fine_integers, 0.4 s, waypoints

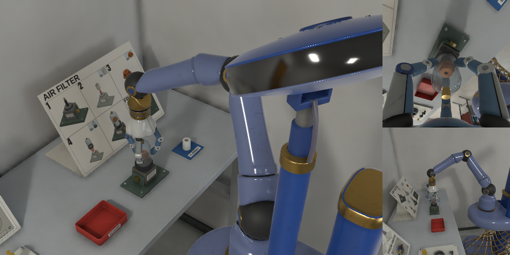R 523 -98 113, -1 1 -100, -100 0 1, 45, tips 0 -30 146, 26 15 145, -28 15 146. Base. Camera -275 736 1138, 46 -63 -63, -81 -59 0
52331,-9804,11324,-22236,22146,234,4464,0,-2958,14591,2559,1488,14547,-2778,1544,14596,0,0,0

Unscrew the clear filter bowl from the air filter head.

52213,-9643,11324,-19333,24698,221,4891,0,-3214,14639,2753,1661,14593,-3037,1669,14639,1,3,0
